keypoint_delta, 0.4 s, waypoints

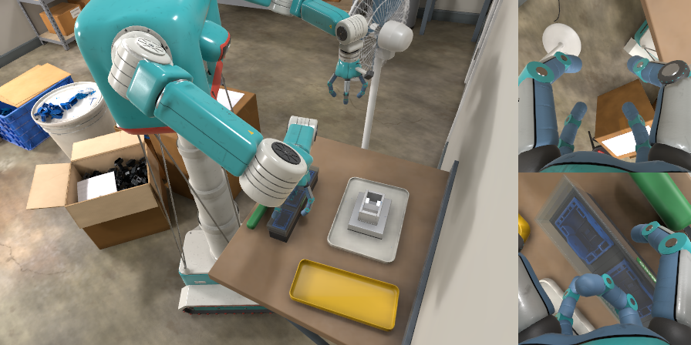R 4 764 592, -21 89 -40, 40 45 80, 72, tips 0 -102 102, 43 0 123, 0 -17 79, -43 0 123. L 218 687 981, 1 100 -3, -23 -3 -97, 64, tips 0 39 123, 39 0 123, 0 -39 123, -39 0 123. Base. Camera 813, -7 72 69, 99 10 0

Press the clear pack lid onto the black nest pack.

R500507500502502504499498497t500500500i500500500m500500501r500500500 L500500500499500496501500504i500500500m500500500r499500500 B500500500
